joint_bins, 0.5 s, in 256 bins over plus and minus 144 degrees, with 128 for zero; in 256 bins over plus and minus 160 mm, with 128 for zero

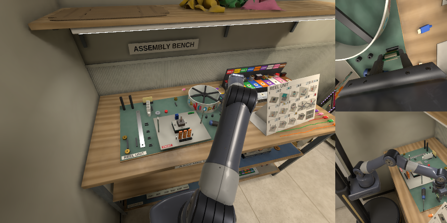R joints 38 67 35 0 78 -38, 571 -397 64, 0 0 -100, 0 -100 0, 45. Torso joints 519. Base. Camera 21 131 689, 69 -18 -70, -25 -97 0

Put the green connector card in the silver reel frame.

120 118 145 128 121 136 77 128 128 128 128
